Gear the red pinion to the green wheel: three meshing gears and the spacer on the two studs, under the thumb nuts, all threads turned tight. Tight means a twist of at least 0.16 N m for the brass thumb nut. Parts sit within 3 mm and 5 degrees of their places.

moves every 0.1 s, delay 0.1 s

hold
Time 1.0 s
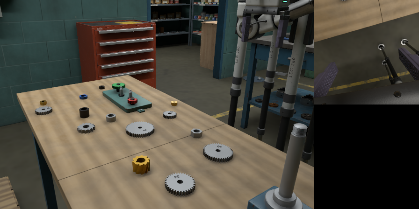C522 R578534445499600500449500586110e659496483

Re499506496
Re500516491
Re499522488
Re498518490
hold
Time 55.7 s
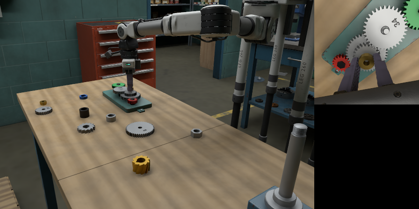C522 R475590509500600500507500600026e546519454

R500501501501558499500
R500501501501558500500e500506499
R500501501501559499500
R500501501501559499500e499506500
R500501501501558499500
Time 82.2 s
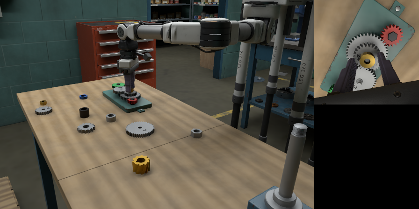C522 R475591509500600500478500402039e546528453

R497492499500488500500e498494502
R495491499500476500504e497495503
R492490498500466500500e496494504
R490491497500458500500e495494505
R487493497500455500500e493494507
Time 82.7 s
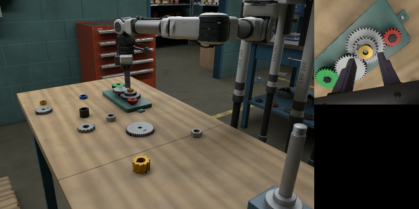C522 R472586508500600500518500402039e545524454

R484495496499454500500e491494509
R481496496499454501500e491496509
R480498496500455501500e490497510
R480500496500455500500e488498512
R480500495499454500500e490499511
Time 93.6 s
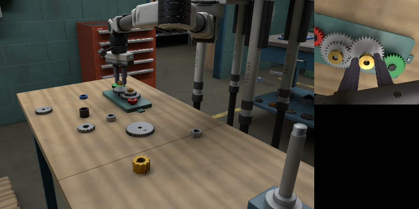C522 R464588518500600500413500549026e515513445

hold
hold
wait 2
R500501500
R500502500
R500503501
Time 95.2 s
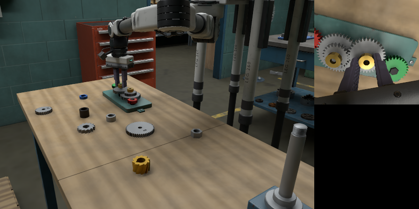C522 R464590518500600500413500549026e515514445

R500500501500549500500e499507499
R500500501500558500500
R500500500500558499500e499504500
R500500501500558499500
R500500501500558500500e500505499
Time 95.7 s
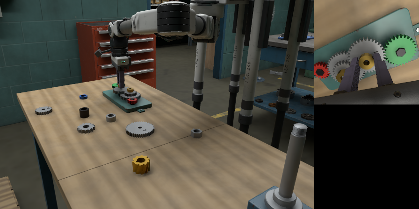C522 R464590518500600500475500597026e515517444

R500500501500558500500
R500500501500559499500e499506499
R500500501500559499500e499503500
R500500501500558499500
R500500501500558499500e500506498
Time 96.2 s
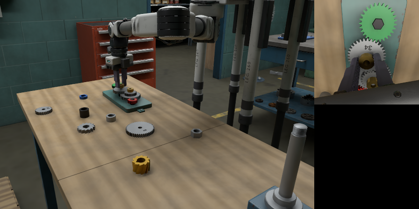C522 R464591518500600500567500574026e515520444

R500500501501558499500e500505499
R500500501501558499500
R500500501501559499500e500504500
R500500501500559499500
R500500501500558499500e499503500
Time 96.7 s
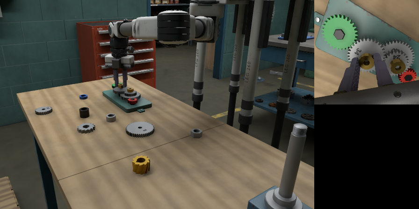C522 R464591518499600500593500464026e515522443

R500500501500558499500
R500500501500558499500e499503500
R501500501500558499500
R501500501500559499500e499503500
R501500501500559499500
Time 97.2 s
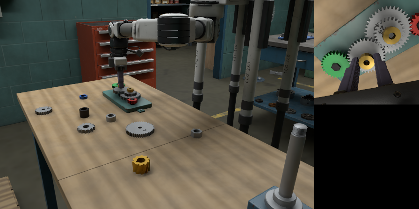C522 R464591518499600500511500401026e515525443

R500500501500554499510e498502501
R500500501500534499509
hold
hold
R500500500500496500500
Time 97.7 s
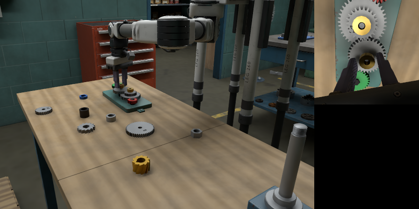C522 R464591518500600500441500420035e515526443

R500500499500475500500
R500500499500453500500e501495500
R500500500499443500500
R501500500499441500500
R501500500500441501500e501497500
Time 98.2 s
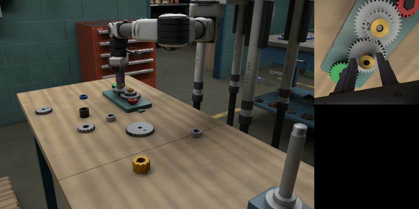C522 R464591518500600500495500400035e514524443

R500500500500441501500
R500500500500440501500e500494501
R500500500500440500500
R500500500500441500500e499494502
R500500500500441500500
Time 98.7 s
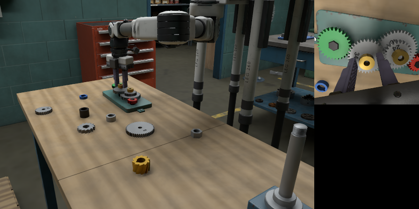C522 R464591518500600500588500452035e515523443

R500500500500441501500
R500499500500441501500e500496501
R500500500500441500500
R500500500500441500500e498492503
R500500500500441500500
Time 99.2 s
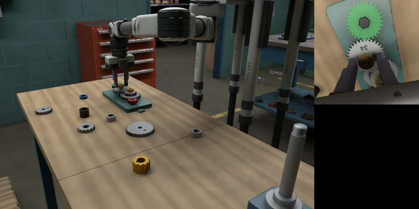C522 R464591518500600500582500557035e515521443

R500500500499441500500e499494501
R500500500500440500500
R500500500500440501500e500492502
R500500500500441501500
R500500500500441500500
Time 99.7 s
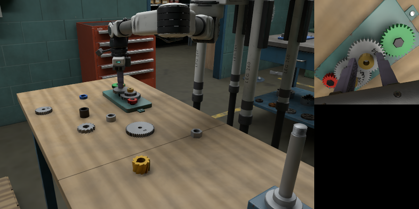C522 R464591518500600500484500599035e515517444

R500500500500441500500e499494502
R500500500500441500500
R500500500500441501500e500490503
R500500500500444501465
R500500500500464500500
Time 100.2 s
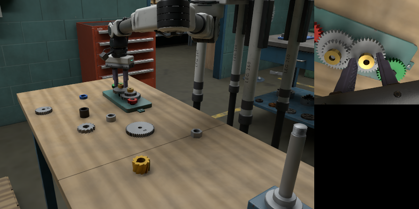C522 R464591518500600500404500529035e515513445

R500500500500485500500
hold
hold
hold
hold
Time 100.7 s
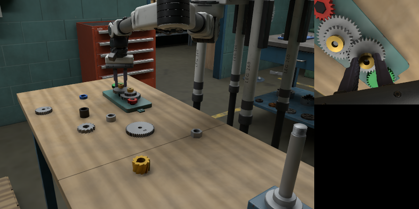C522 R464591518500600500400500496026e515512445

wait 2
R500500500500525500500
R500500500500550499500e499505499
R500500500500559499500
R500500500500559499500e500506498
R500500500500559499500
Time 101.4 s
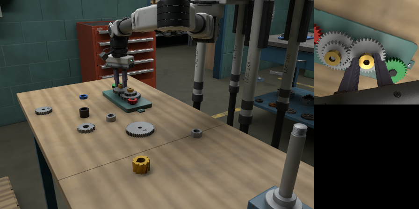C522 R464591518500600500415500552026e515515445

R500500500500560499500e499504500
R500500500500560499500
R500500500500560499500
R499500501500559500500e499506499
R499500501500559500500
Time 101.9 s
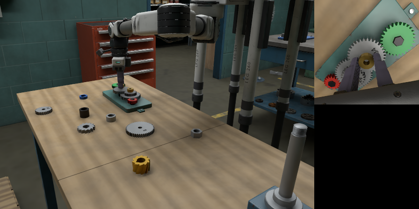C522 R465591518500600500510500599026e515519444

R499500501500560500500e499503500
R500500501500560499500
R500500501500560499500e499503500
R500500501500560499500
R500500502501560499500e499504500
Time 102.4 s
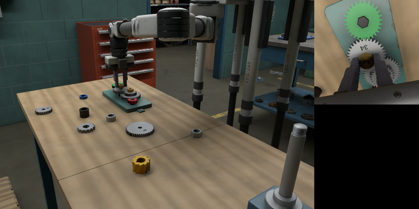C522 R464591518500600499590500544026e515521444

R500500502501560499500
R500500502501559499500e500505499
R501500502501559499500
R501500501500560499500e499502501
R501500501500560499500
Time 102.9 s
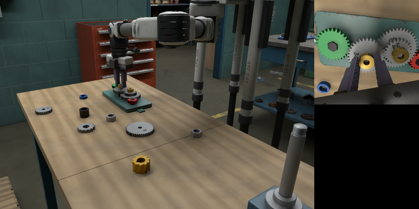C522 R464591518499600500572500430026e515523443

R501500501500560498500e498504500
R501500501500560498500
R501500501500560499500e499502500
R501500501500556499510
R501500501500535499500
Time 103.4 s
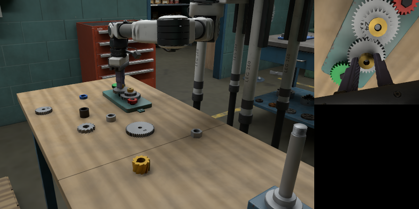C522 R464591518500600500479500402026e515525443

hold
hold
R500500500500496500500
R500500500500475500500e500495501
R500500500500453500500
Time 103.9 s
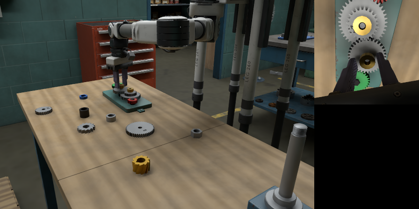C522 R464591518500600500441500419036e515526443

R500499499500443501500
R500500500500441501500e500495501
R500500500500441500500
R500500500500441500500
R500500500500440500500e499497501
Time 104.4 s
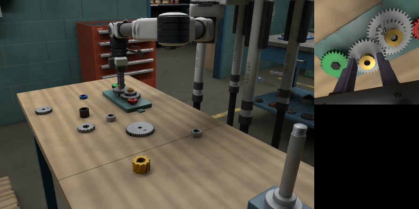C522 R464591518500600500538500408036e515524443

R500500500499440500500
R500500500499441500500e499493501
R500500500500441501500
R500500500500441501500
R500500500500441501500e500494501
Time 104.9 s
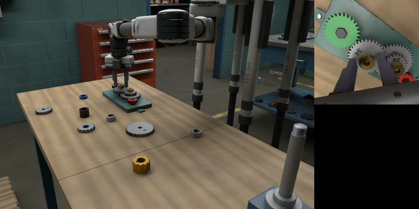C522 R464591518500600500599500483036e515522444

R500500500500441500500
R500500500500441500500
R500500500500441500500e499494502
R500500500500441500500
R500500500499441501500
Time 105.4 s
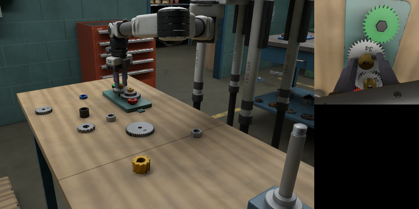C522 R464591518500600500549500587036e515519444

R500500500500440501500e500495501
R500500500500440500500
R500500500500441500500e499493502
R500500500500441500500
R500500500500441501500e501493501
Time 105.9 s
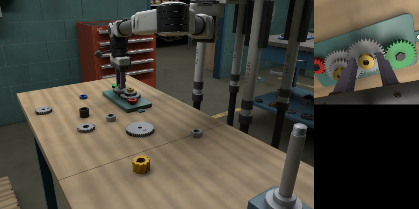C522 R464591518500600500443500582036e514516444

R500500500500441501500
R500500500500445500464e500492502
R500500500500464500500
R500500500500485500500
R500500500500496500500
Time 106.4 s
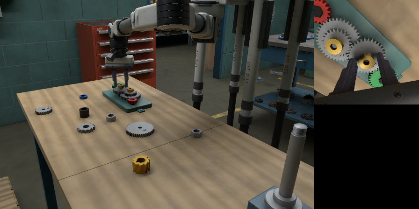C522 R464591518500600500400500500036e514513445

hold
hold
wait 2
R500500500500525500500
R500500500500550500500e500507498
R500500500500559500500
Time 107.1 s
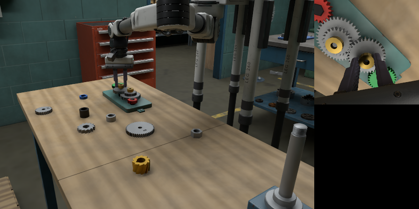C522 R464591518500600500401500511026e514514445

R500500500500559499500e500506498
R500500500500559499500
R500500500500560499500e500504499
R499500500500560499500
R499500500500560499500e499503500
